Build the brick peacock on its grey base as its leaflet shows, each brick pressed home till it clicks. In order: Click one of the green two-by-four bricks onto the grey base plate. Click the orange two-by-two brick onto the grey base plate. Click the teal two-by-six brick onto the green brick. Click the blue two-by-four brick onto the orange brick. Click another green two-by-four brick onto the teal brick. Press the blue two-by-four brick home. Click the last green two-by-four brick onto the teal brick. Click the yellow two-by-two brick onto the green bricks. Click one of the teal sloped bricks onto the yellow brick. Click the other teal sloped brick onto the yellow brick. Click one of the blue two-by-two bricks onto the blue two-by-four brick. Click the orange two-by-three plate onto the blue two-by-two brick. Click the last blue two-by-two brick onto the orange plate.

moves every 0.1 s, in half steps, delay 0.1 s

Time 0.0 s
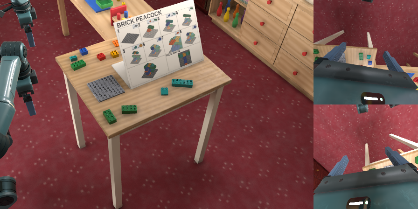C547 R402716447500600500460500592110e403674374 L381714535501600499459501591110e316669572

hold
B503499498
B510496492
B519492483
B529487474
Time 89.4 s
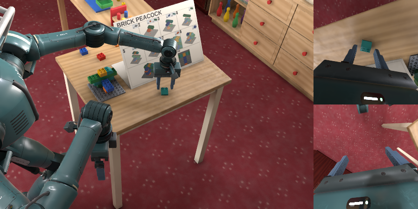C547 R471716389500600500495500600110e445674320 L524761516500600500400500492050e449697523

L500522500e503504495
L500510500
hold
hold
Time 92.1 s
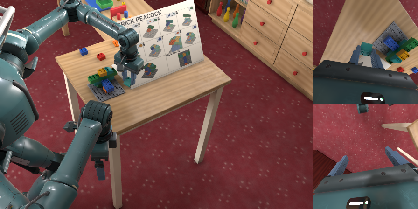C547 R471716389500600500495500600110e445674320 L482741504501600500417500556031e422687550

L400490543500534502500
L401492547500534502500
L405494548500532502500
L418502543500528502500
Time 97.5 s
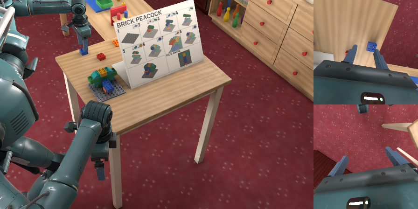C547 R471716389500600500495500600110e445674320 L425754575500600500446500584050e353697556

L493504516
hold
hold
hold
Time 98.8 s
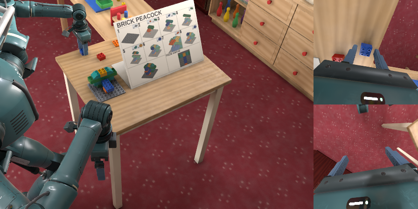C547 R471716389500600500495500600110e445674320 L424765579500600500445500584050e354696556

hold
L500500500500500500460
L500500500500500500460
L500500500500500500460
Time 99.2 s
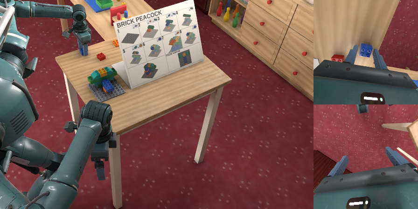C547 R471716389500600500495500600110e445674320 L424765579500600500445500584045e354696556

L500500500500500500464
hold
hold
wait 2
L500482500500504500500
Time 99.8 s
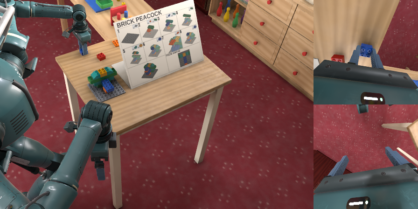C547 R471716389500600500495500600110e445674320 L424765579500600500445500584031e354696556

L501462496500512500500
L507440484500526500500e498508498
L515428469498540500500
L523432447500546500500
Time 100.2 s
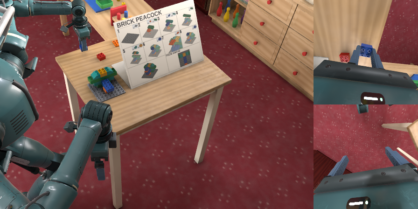C547 R471716389500600500495500600110e445674320 L425756577500600500457500590031e353696556

L527446426500548500500
L529464411500550502500
L525476404498548502500
L525484402498548500500e528500509
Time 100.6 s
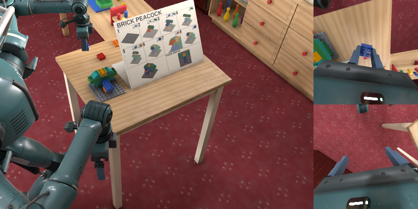C547 R471716389500600500495500600110e445674320 L431746561500600501491499600031e356696557

L524486400498548500500e535500512
L529486401500548500500e547494514
L531486403500548500500e559492514
L538484406498548500500
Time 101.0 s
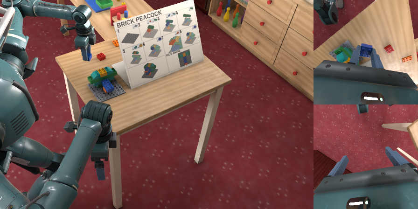C547 R471716389500600500495500600110e445674320 L436742540500600501526499596031e363695559

L547486410498548500500
L558486416498548500500
L568490425500548500500
L576504435500548500500
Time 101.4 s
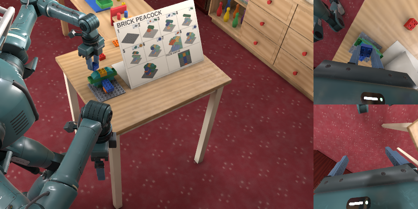C547 R471716389500600500495500600110e445674320 L447739521499600500558500581031e382692562

L576520450498548498500e594486483
L559538467498542498500
L538548483500532498500
L517546495500518498500
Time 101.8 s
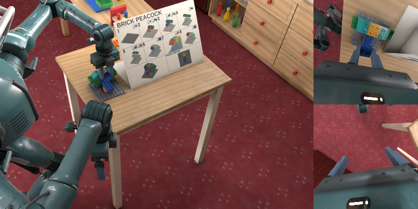C547 R471716389500600500495500600110e445674320 L461745512500600500581500558031e402690559

L506532499
L500516502
L500506500500500500500
L500500500
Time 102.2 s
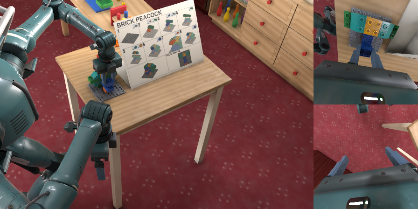C547 R471716389500600500495500600110e445674320 L462751511500600500584500554031e404691558

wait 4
L500502500
L500506500
L500510500
L500512500
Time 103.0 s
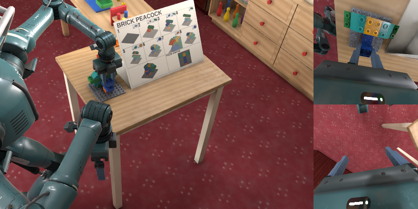C547 R471716389500600500495500600110e445674320 L462751511500600500584500554031e404691558

L500510500
L500510500
L498512500
L496516503
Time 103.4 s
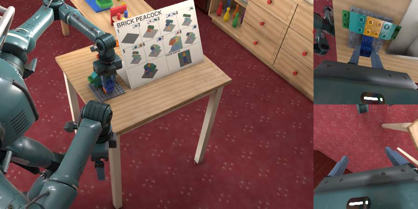C547 R471716389500600500495500600110e445674320 L462753511500600500584500554031e404692558

L495520505
L495522505
L495520505
hold
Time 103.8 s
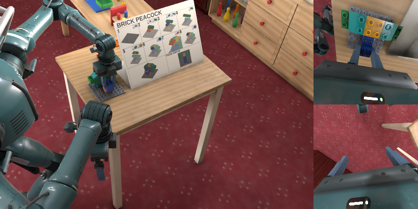C547 R471716389500600500495500600110e445674320 L462754511501600500584499554031e404692559

hold
L496510503
L498500500500500502514
L500498500
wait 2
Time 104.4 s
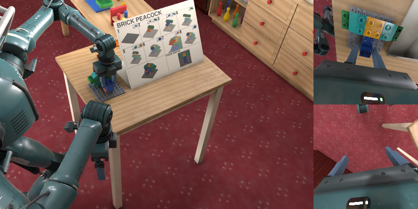C547 R471717389500600500495500600110e445674320 L462754511500600500584500554044e404692558

L500498500
hold
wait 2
L500482500
L496460503500500500505
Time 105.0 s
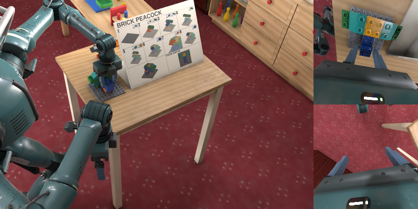C547 R471716389500600500495500600110e445674320 L462754511500600500584500554045e404692558

L478444514
L456444528500502500500
L435460546
L424482561500502502500
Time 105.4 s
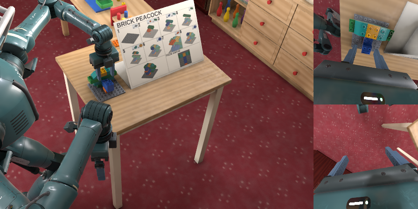C547 R471716389500600500495500600110e445674320 L458744514501600500585500553050e398691560

L424500575500502502500
L432508584
L447512591500502502500e403516489
L465516598e427514489
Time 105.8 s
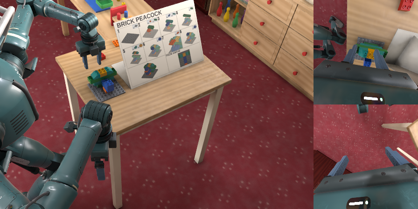C547 R471716389500600500495500600110e445674320 L442742529501600500585500552050e375693561

L486518604500502500500e455510490
L505518605500502500500e485502497
L523516604e513498502
L536516599502502500500e532496506
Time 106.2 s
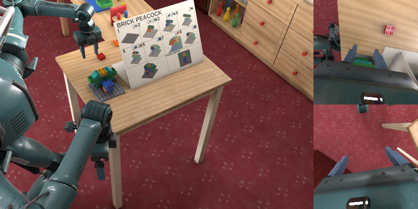C547 R471716389500600500495500600110e445674320 L438745551500600499586500551050e364695560

L546516597502502500500e546494508
L552516594502502500500
L556514594502502500500
L556514594502502500500
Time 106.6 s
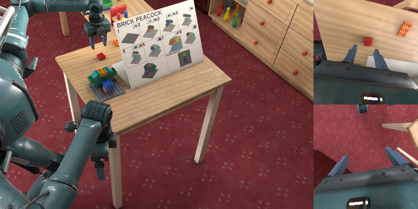C547 R471716389500600500495500600110e445674320 L446749572500600500587500550050e373694561

L556516594500502498500
L553516590500502498500
L543514582502502500500
L533514567502502500500
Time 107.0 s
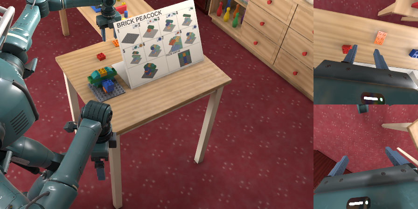C547 R471716389500600500495500600110e445674320 L457752592500600499588501548050e389692561

L521512549
L514508532
L509504515502502500500
hold
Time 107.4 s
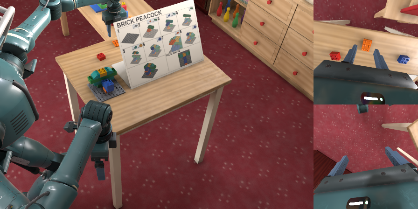C547 R471716389500600500495500600110e445674320 L461754603500600500588500548050e401693559

hold
L502500500
hold
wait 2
L500516500
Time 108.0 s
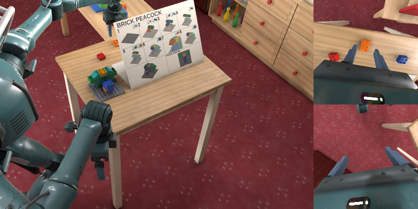C547 R471716389500600500495500600110e445674320 L462754604500600500588500547050e402693559

L500534500
L500550502
L500552500
L500538500
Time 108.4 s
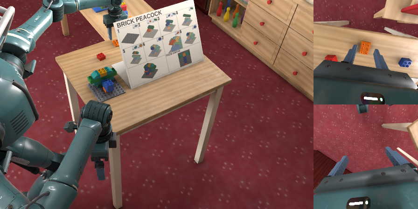C547 R471716389500600500495500600110e445674320 L462761604500600500588500547050e403695559

L500520500
L500510500
L502508500
hold
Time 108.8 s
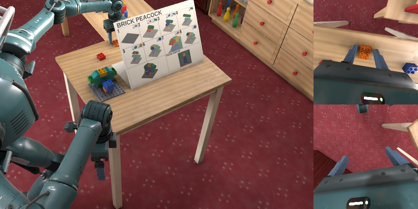C547 R471716389500600500495500600110e445674320 L462766604500600500588500547050e404697558

hold
hold
L498500500500500500460
L498500500500500500460
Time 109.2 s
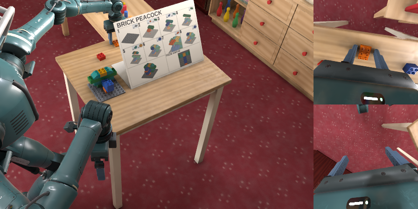C547 R471716389500600500495500600110e445674320 L462767604500600500588500547050e404697558

L500500500500500500460
L500500500500500500465
hold
hold
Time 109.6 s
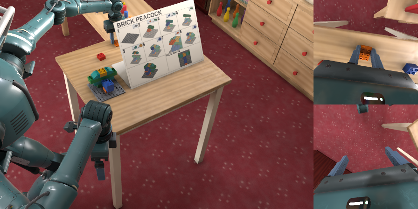C547 R471716389500600500495500600110e445674320 L462767604500600500588500547031e404697558

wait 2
L500482498e494486503
L499460496
L493438483500498500500
L482430467
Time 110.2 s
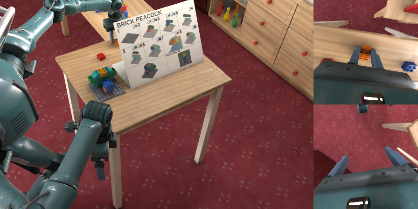C547 R471717389500600500495500600110e445674320 L462763603500600500588500547031e403695559

L469436443500498500500
L458452424500498500500
L450468416
L447482412498498500500
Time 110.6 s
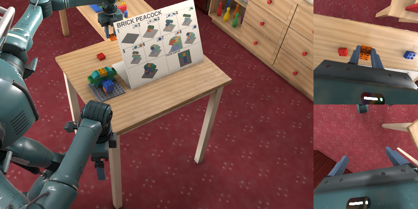C547 R471716389500600500495500600110e445674320 L456750592500600501588499548031e387692562

L447488410
L447490410498498502500
L449490408498498502500
L452490405
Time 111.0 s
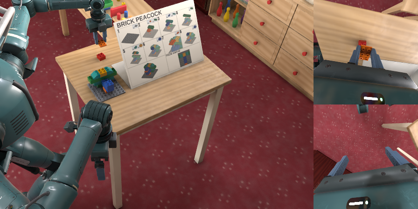C547 R471716389500600500495500600110e445674320 L445747573500600501587499549031e371694561

L460490404498498500500
L470490400e474508492
L483490397498498502500e502506500
L499488396498498502500e523500506
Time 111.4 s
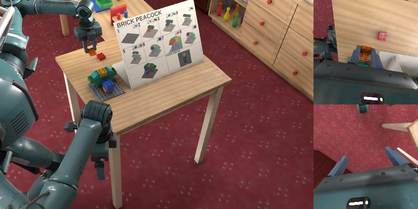C547 R471716389500600500495500600110e445674320 L437744553501600501586499551031e362695559

L518488399
L535490404498498500500
L553492411
L566494417500498500500
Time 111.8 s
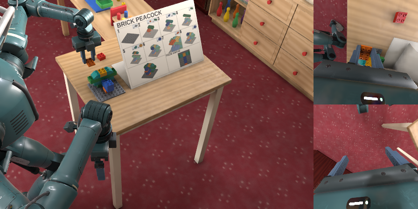C547 R471716389500600500495500600110e445674320 L440742532500600501585500552031e371694561

L574498426500498500500
L576504435
L568514451498498498500
L554524464
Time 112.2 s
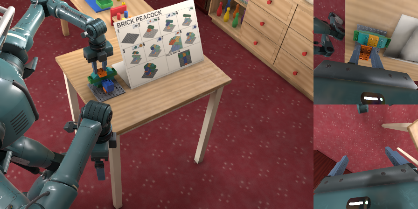C547 R471716389500600500495500600110e445674320 L455741516499600501585500553031e395690561

L531528480
L511526494
L500516500
hold
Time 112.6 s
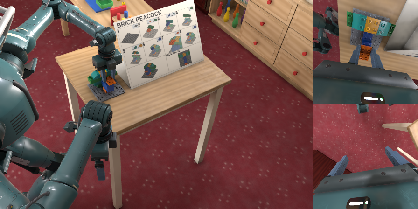C547 R471716389500600500495500600110e445674320 L462747511500600500584500554031e404691558

hold
hold
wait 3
L500504502
L501508504
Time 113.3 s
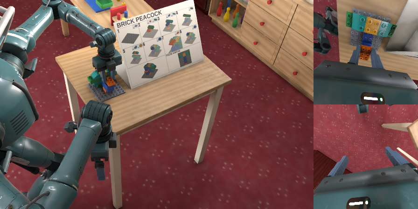C547 R471716389500600500495500600110e445674320 L462747511500600500584500554031e404691558

L499510504
L498512502
L500512500
L500510500
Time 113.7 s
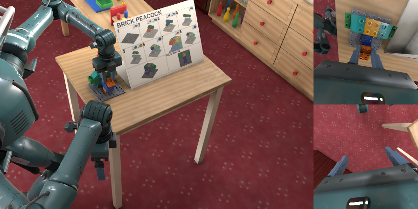C547 R471716389500600500495500600110e445674320 L462750512500600500584500554031e404692559

L500512500
L498518502
L496522503
L495522505
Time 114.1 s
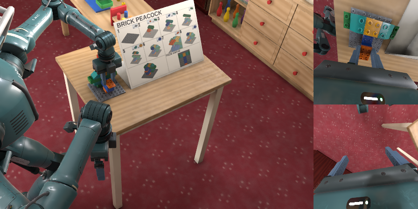C547 R471716389500600500495500600110e445674320 L462751512501600500584499554031e404692559

hold
hold
hold
Re500500502 L498510502e504494499
L500502500500500502514
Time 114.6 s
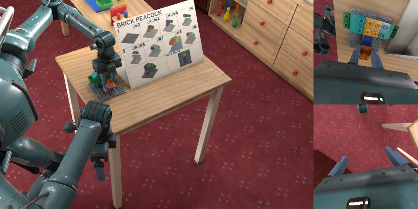C547 R471717389500600500495500600110e445674320 L462751512501600500585499553031e403692559

L500500500
hold
hold
hold
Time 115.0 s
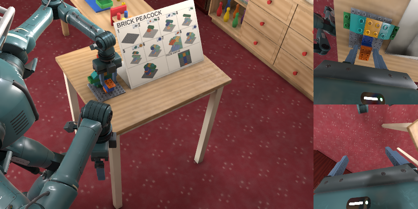C547 R471716389500600500495500600110e445674320 L462751512500600500585500553045e404691559

hold
L500480500
L494460503
L467452518
L437458536
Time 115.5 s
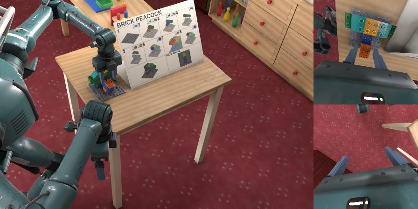C547 R471716389500600500495500600110e445674320 L462747512500600500585500553045e403690559

L421470555
L419484570
L428492582500500502500
L437496591
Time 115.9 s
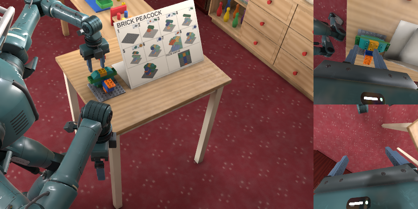C547 R471716389500600500495500600110e445674320 L447740523501600500584499554045e383692562

L453498598
L470498603e437516487
L497498606
L519500602
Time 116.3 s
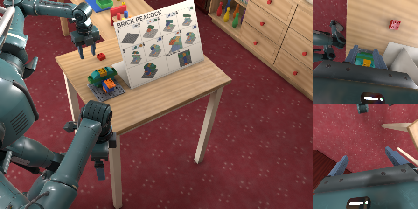C547 R471716389500600500495500600110e445674320 L436739543500600500585500553045e364695560

L539500580
L553500555
L548502532
L535502516
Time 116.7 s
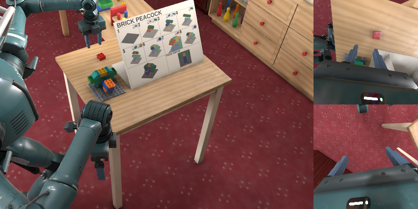C547 R471716389500600500495500600110e445674320 L443739560500600500585500553045e369694561

L519502507
hold
hold
hold
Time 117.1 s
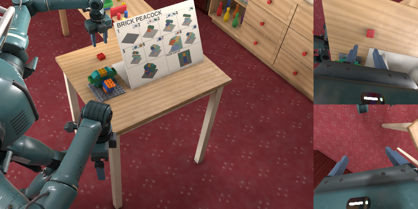C547 R471716389500600500495500600110e445674320 L448740563500600500585500553045e373693561

B501502500
B501507500
B502514500
B503521501
B505527501
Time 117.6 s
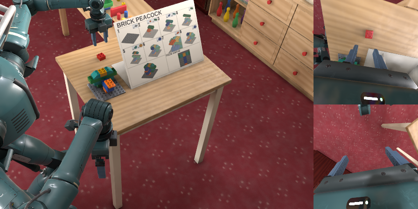C547 R471716392500600500495500600110e445674323 L448740565500600501585500553045e374693564

B505531501
B505534501
B505534501
B505532501
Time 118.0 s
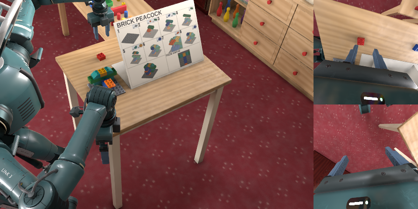C547 R472716405500600500494500600110e447674336 L449740578500600501584500554045e374693577

B505529501
B504525501
B503518501
B502511500
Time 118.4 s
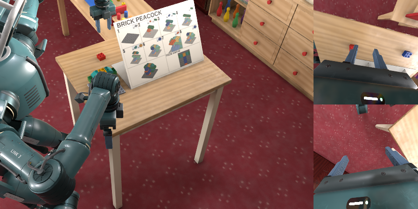C547 R474716418500600500494500600110e449674349 L450740592500600500584500554045e375693589

hold
hold
hold
hold
